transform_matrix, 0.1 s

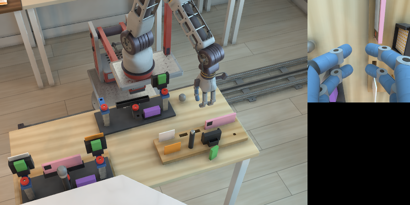R 763 149 158, 0 -2 -100, 100 -3 0, 19, tips 18 -17 147, 18 18 147, -18 18 147, -18 -18 147. Base. Camera 1684 -419 1311, -63 23 -74, 35 94 0
matrix: 0.028 1.000 -0.001 0.763 0.999 -0.028 -0.016 0.149 -0.016 -0.001 -1.000 0.158; gripper: 0.019; thumb: 0.018 -0.017 0.147; index: 0.018 0.018 0.147; middle: -0.018 0.018 0.147; ring: -0.018 -0.018 0.147
base: 0.000 0.000 0.000

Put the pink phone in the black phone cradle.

matrix: 0.028 1.000 0.003 0.794 1.000 -0.028 -0.008 0.203 -0.008 0.003 -1.000 0.139
